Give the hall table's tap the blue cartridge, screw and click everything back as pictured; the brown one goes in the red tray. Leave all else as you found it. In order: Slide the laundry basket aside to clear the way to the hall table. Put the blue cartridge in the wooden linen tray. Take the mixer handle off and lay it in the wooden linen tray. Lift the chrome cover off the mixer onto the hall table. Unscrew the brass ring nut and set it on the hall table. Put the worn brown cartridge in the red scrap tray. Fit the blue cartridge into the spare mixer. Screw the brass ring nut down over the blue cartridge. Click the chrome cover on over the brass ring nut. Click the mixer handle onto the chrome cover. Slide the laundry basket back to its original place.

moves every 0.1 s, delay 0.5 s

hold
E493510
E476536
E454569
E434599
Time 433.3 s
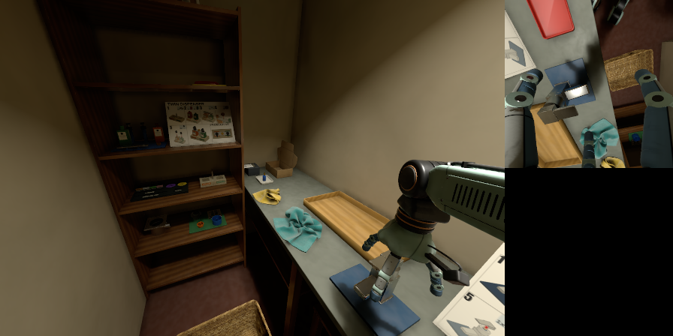C522 R580596321499600500409500542142t500418647i571541647m429541647e557524238 E526522

E423614
E426610
E442586
E466551
hold
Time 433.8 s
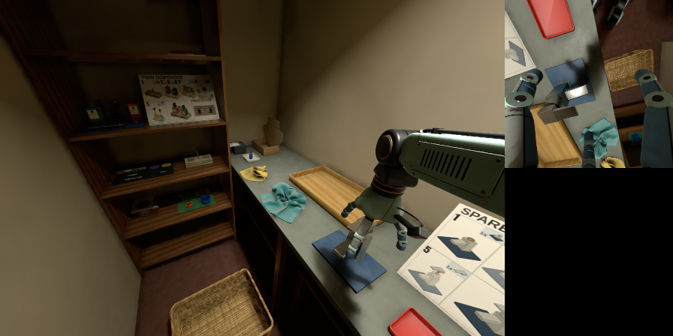C531 R568592331500600500405500531142t500418647i571541647m429541647e556521246 E519532

hold
hold
hold
hold
hold
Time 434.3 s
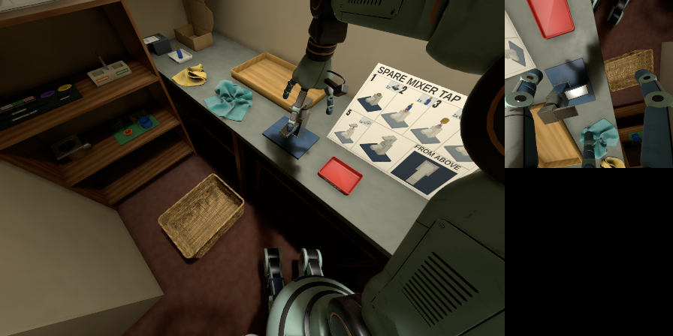C559 R532583354500600500400500500142t500418647i571541647m429541647e547512269 E501559

E503501
E520503
E549507
E584512
E614516
E635519
E643520
E637519
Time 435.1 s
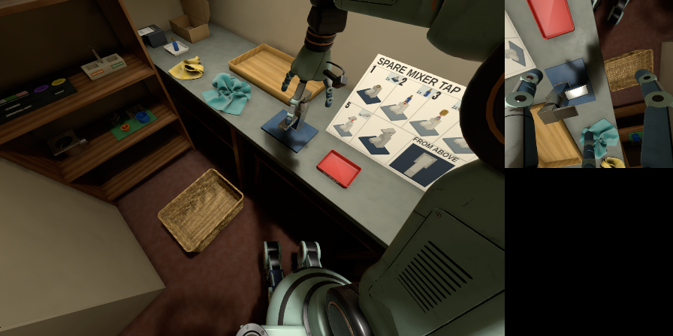C560 R534583354500600500400500501142t500418647i571541647m429541647e548511269 E501560

E619517
E590513
E554508
hold
hold
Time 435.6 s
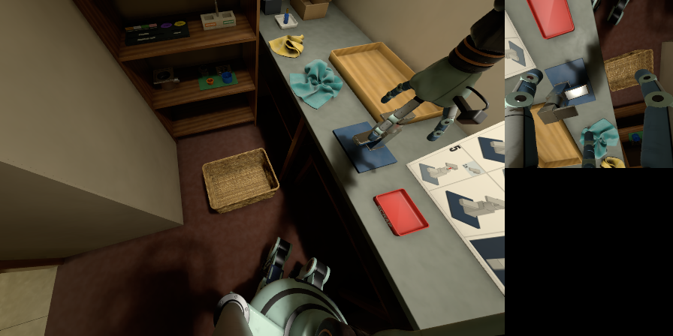C565 R594582316499600500417500556142t500418647i571541647m429541647e558510237 E535565

hold
hold
hold
hold
B500500501
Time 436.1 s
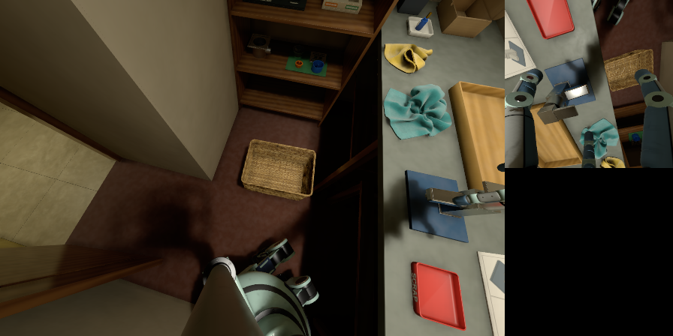C568 R619581266499600500451500587142t500418647i571541647m429541647e553509212 E561569

B501504509
B504512524
B506520541
B508526554
B509530562
B509532565
B509531562
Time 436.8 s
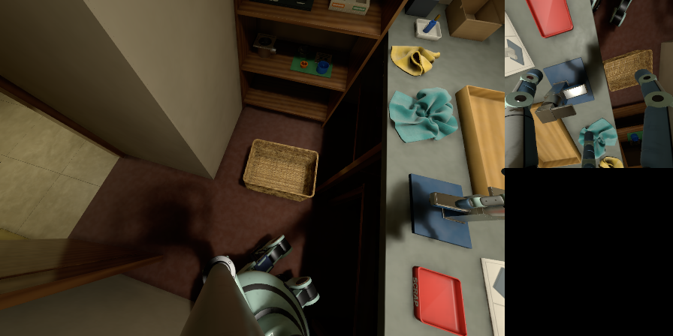C568 R619581265499600500452499588142t500418647i571541647m429541647e552510211 E562569

B508526554
B506520542
B503512527
hold
hold
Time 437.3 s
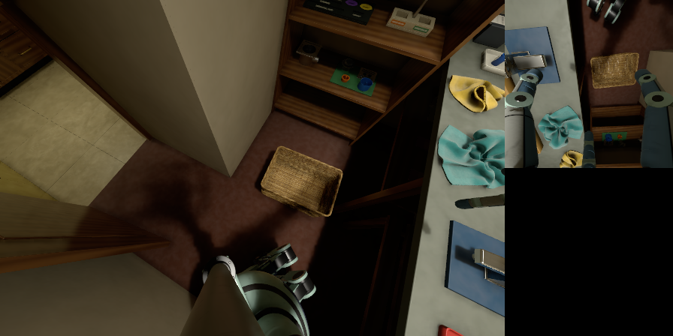C569 R619581265499600500452500588142t500418647i571541647m429541647e553509209 E562569

hold
hold
hold
R497513502500503500500t500507500i494497500m506497500
R494528503499506500500t500512500i490494500m510494500
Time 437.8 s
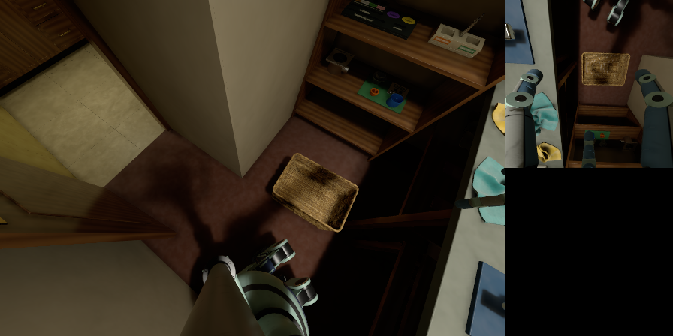C569 R619581265500600500452500588142t500418647i571541647m429541647e552509211 E562569

R491540505499508501500t500511500i490494500m510494500
R490546506499508500500t500509499i491495499m509495499
R489549505499509500500t500506500i491495500m509495500
R489551505500511500500t500505500i490495500m510495500
R489551506500512500500t500505500i490494500m510494500
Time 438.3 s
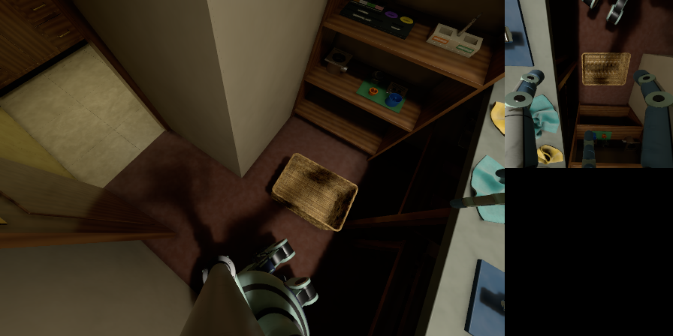C569 R619585266499600500454500589139t500423647i567539647m433539647e552509211 E562569

R488551506499512500500t500507500i490494500m510494500
R488552506499512500500t500508500i490494500m510494500
R489552506500513500500t500508500i490494500m510494500
R489551506500514500500t500508500i490494500m510494500
R489551506499514500500t500509500i490494500m510494500
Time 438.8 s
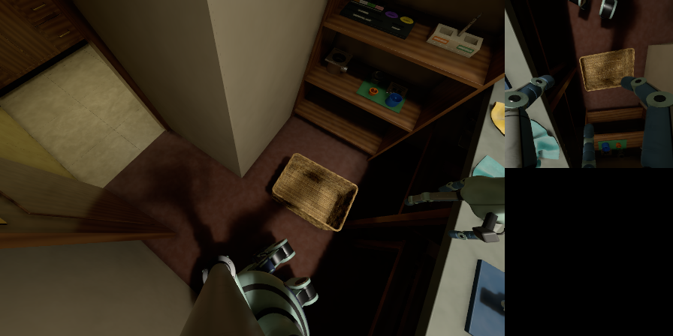C569 R613611268499600498471501596106t500436647i551530647m449530647e555512215 E562569

R489551506499513500500t500509500i491495500m509495500
R488551506499513500500t500511500i495497500m505497500
R488551506499514500500t500512500i496498500m504498500
R489551506500514500500t500505500
R489551506500513499500t500511497i484491494m516491494
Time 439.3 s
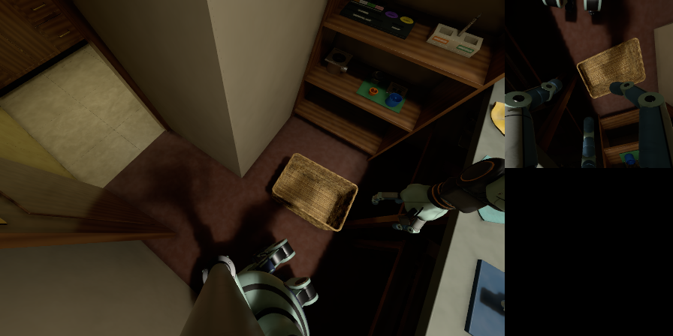C569 R607639271498600497496503600075t500448647i536521647m464521647e562519224 E562569

R488551506499512499500t500505500i500499500m501500500
R488552506499512500500t500511497i490494496m510494496
R489551506500512500500t500499501i507504502m493504502
R489551506500511500500
R488552506499510500500
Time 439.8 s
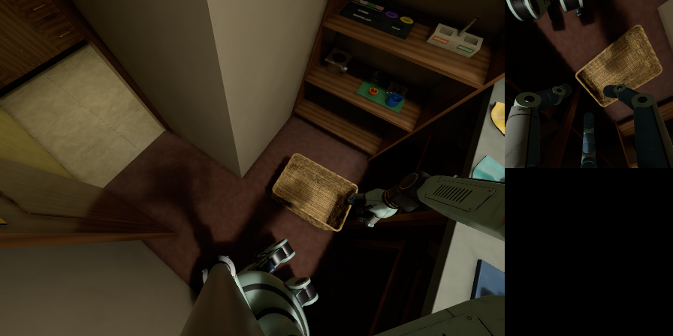C569 R600667274497600495521506598052t500463647i528516647m472516647e571532237 E562569

R489551506499509499500
R489551505499508499500
R488551505500507500500
R489551506500505500500
R489551505
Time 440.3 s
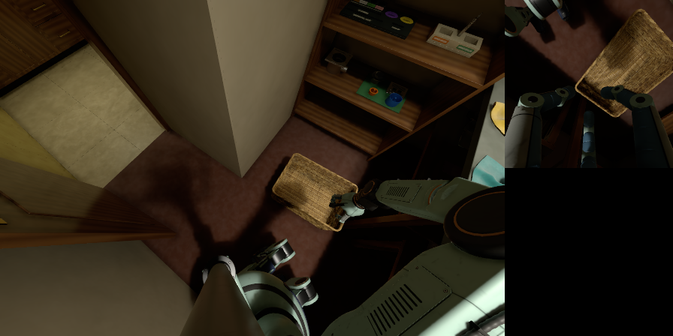C569 R594695278495600494542508590046t500468646i526515646m474515646e577552250 E562569

R489551505
R488551506
R488551506
R489550506
R490547505
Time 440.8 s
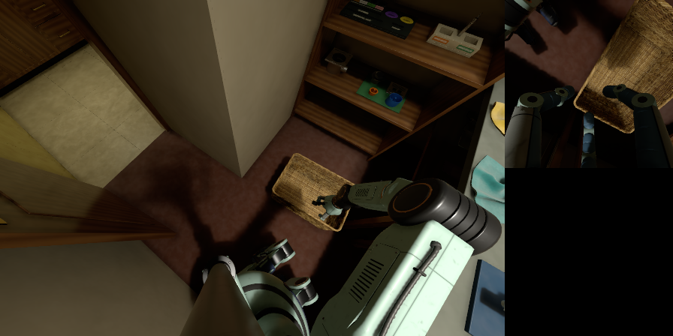C569 R588724281495600492553510584049t500467646i528516646m472516646e579577259 E562569

R492538504
R493529503
R495520502
R497513502
hold
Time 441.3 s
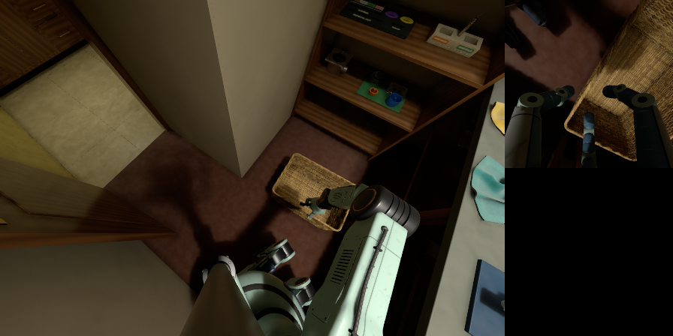C569 R582751284495600492553510584049t500467646i528516646m472516646e576604264 E562569

R500502500
hold
hold
R501513503
R503528506
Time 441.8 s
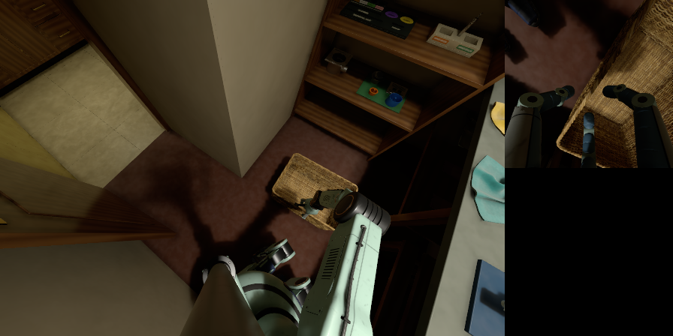C569 R579764285495600492553509584049t500467646i528516646m472516646e572619263 E562569

R503538506
R503541506t500505500i495497500m504497500
R501538503t500511500i490494500m510494500
R499531500501500499500t500511500
R499523499t500511496i486492494m514492494
R499515499t500503500i497499500m503498500
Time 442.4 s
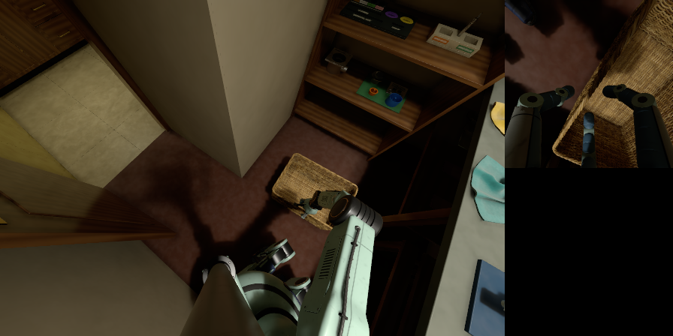C569 R579770286495600492553509584049t500467646i528516646m472516646e570627261 E562569

R500507499t500512495i485492492m515492492
Rt500522488i474484481m526484481
Rt500526484i469481474m531481474
Rt500492504i507501506m493501506
hold
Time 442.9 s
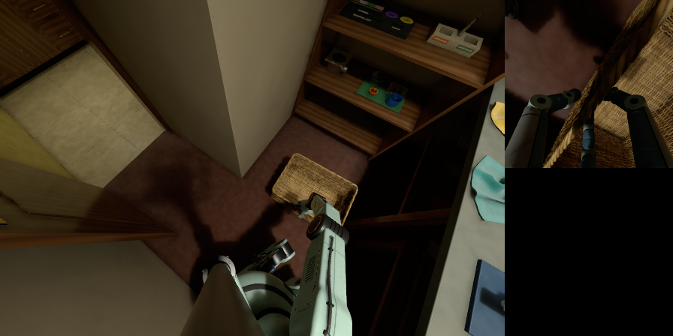C569 R580788288495600492553509584024t500479645i517510645m483510645e560653251 E562569

Ri506500506m494500506
Ri501498502m499498502
Ri498497501m502497501
Ri496496500m504496500
Ri496496500m504496500
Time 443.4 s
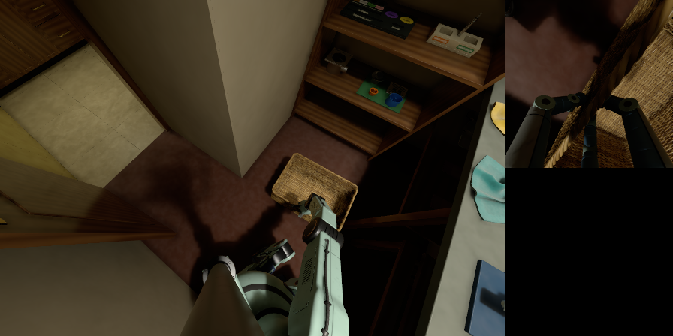C569 R580789288496600493554508584004t500486643i506506641m494506641e558656249 E562569

Ri495496499m505496499
Ri494495499m506495499
Rt500517492i479486484m521486484
Rt500533480i463477462m537477462
Rt500539469i457474440m543474440
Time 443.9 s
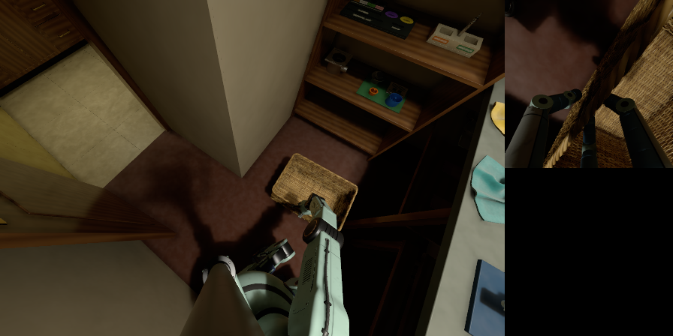C569 R580789288496600493553508584014t500479647i510507648m490507648e558656249 E562569

hold
Rm542475442
Ri458475442
hold
hold
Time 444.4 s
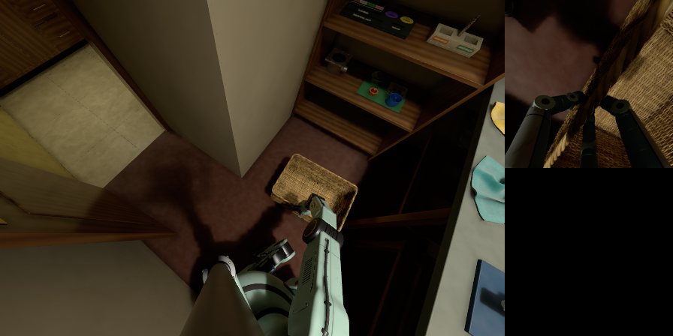C569 R580790288496600493553508584002t500485645i505504646m495504646e558656249 E562569

B502501500
B508503500
B516507500
B525512500
Rm541477444 B534517500
Ri458477443 B541520500
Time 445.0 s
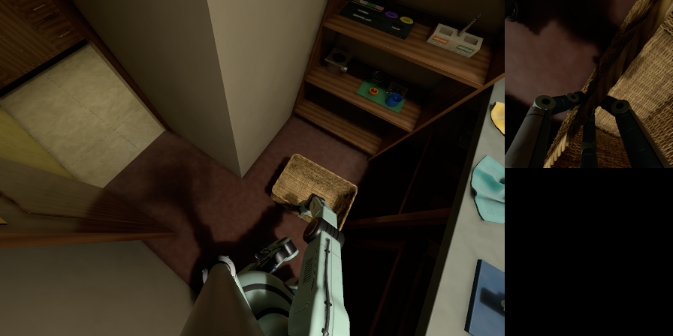C569 R580790288496600494553508584002t500485644i505504646m496504646e559655249 E562569

B547523500
Ri458478444 B552525500
B557527500
Rt500541468 B560528500
B561529500
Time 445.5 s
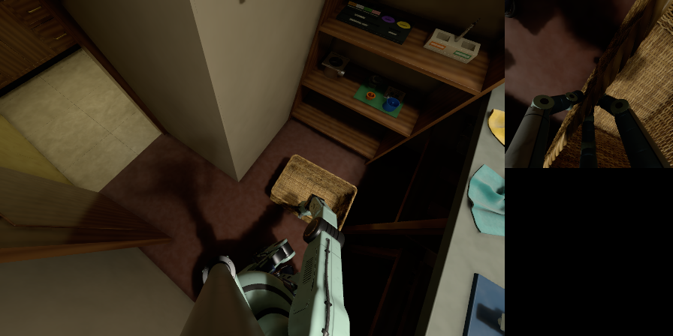C568 R579790287496600493553509584002t500482645i505501645m496501645e557655247 E562569

Rm541479445 B562530500
B561530500
B560529500
B555527500
B552525500
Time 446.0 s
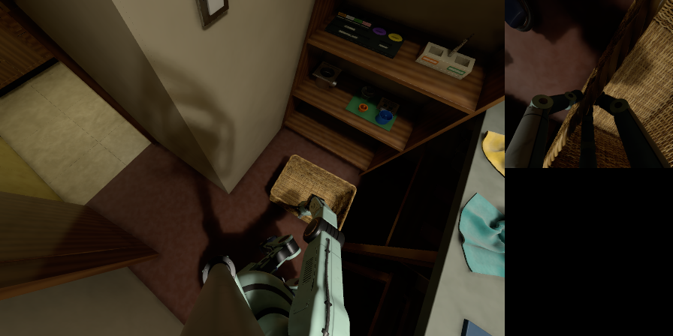C568 R579790287495600493553509584002t500481645i505500645m496500645e556655246 E562569

B547522500
B541519500
B534516500
B525513500
B517509500
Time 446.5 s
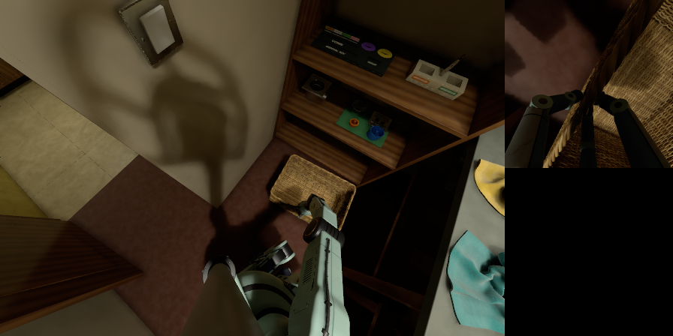C569 R580790287496600493553508584002t500481645i505500645m496500644e557655247 E562569

B509504500
Rm541480446
hold
hold
hold
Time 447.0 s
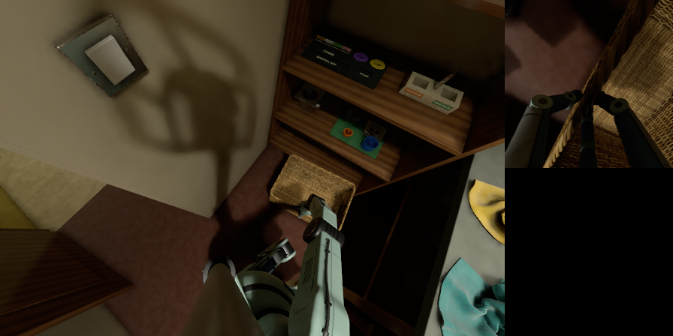C569 R579790286495600492553509584003t500480646i505498645m496499644e558655248 E562569

hold
hold
R504500505501502499500
R508499510502504498500
R510498514503506498500
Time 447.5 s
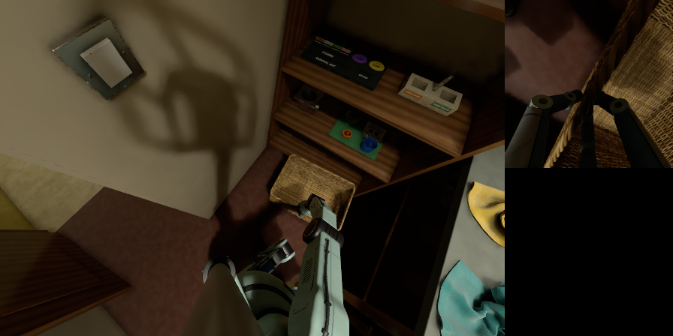C569 R580790287496600493553508584003t500481645i505499645m497500644e558656249 E562569

R512497517504506497500m540481447
R511496514504504497500t500546466i457484446
Rm539486450
hold
Rt500549466
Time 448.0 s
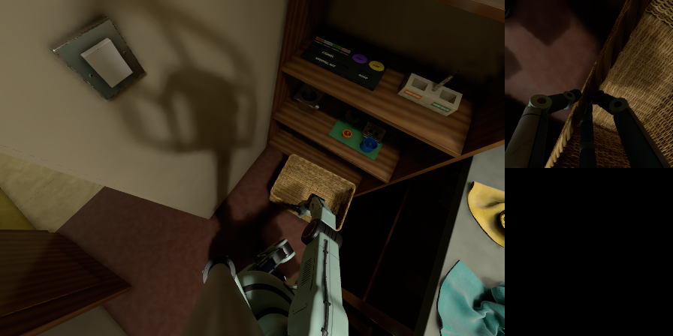C568 R581790289496600494557507582007t500478646i506496644m497496643e558657248 E562569

hold
hold
R506495502t500540477i463486462m532487465
R502494497t500515495i484495490m513495490
R501495497t500498500i501500500m499500500
Rt500495500i503500500m498500500
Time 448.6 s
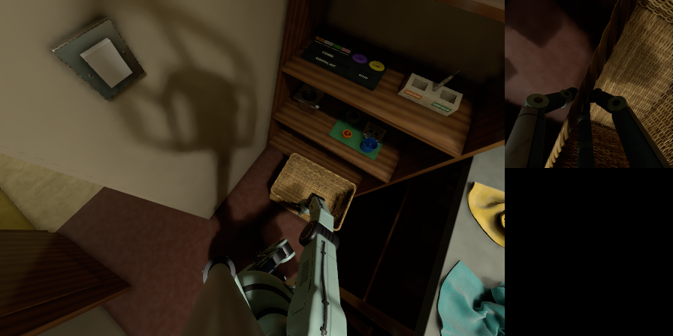C569 R581790291498600497561504579014t500474647i507492643m498493642e556659247 E562569

R500498500t500494500i504501499m497501499
Rt500484499i521516501m478516502
Ri519520502m477519503
Rt500494500i514518502m481517503
Rt500505500i506511501m491510502
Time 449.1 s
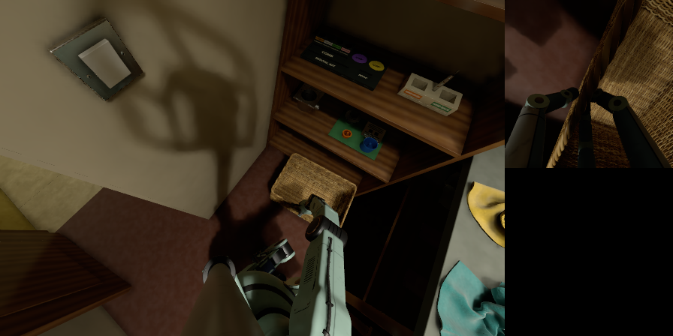C569 R581789290499600498561502579015t500472647i509493645m496494643e560653250 E562569

R501491500t500509500m496505501
R501478500t500507500
R502463501t500504500
R504453501i500501500m499501500
R507447501
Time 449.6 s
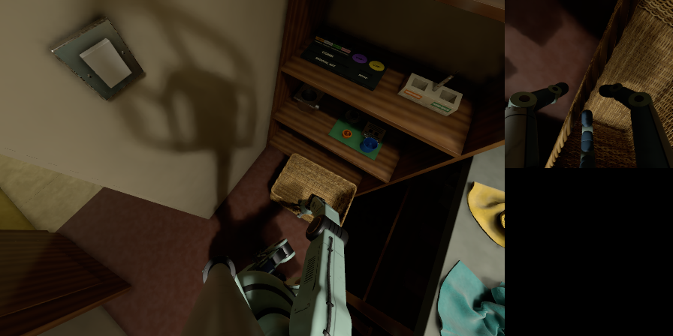C569 R581789290499600498561502579051t500458647i527512646m474512646e560652251 E562569

R509445501
R510445501499496501500
R512446502500490501500
R514446502500486501500
R515447502500483500500
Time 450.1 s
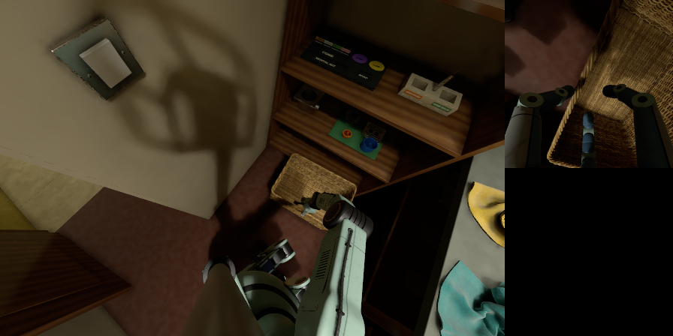C569 R583772290499600499561501579050t500467647i528516646m472516646e569632260 E562569

R513446502500480500500
R511446502500478501500
R510445502500476501500
R508447501500475500500
R506446501500473500500
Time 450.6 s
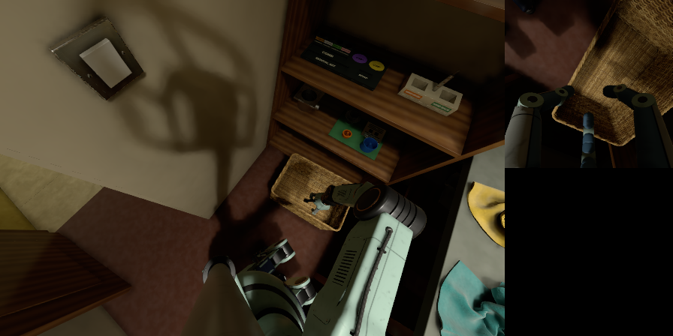C569 R589742291499600499547501588050t500467647i528516646m471516646e576601263 E562569

R504446501500473501500
R503445501500472501500
R502445500500472500500
R501445500500471500500
R501445501499471500500
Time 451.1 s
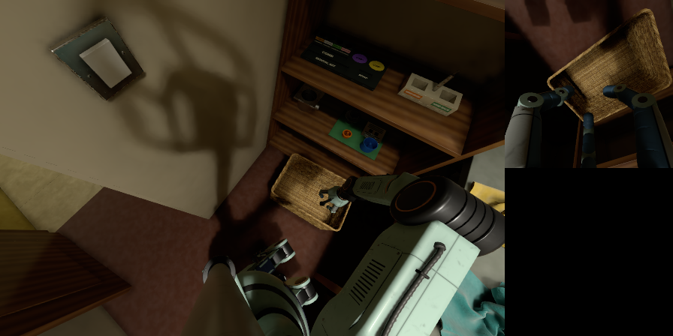C569 R594712292499600500505500600050t500467647i528516646m471516646e578574259 E562569

R501446501499471501500
R501445500500471501500
R500446500500473500500
R500445500500474500500
R500446500500475500500
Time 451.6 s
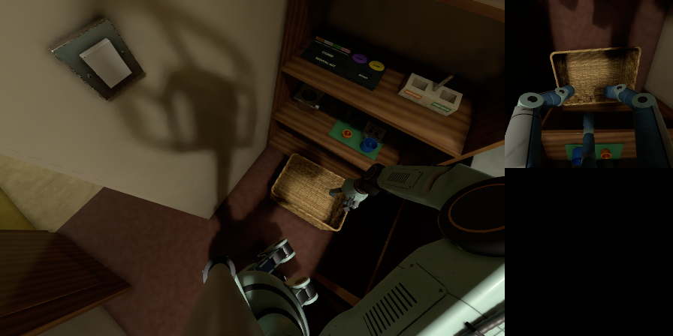C569 R596682292499600501453499588050t500467647i528516646m471516646e573549251 E562569

R500447500500476500500
R500455500500477500500
R500465501500479500500
R501474501500482500500
R501483500500485500500
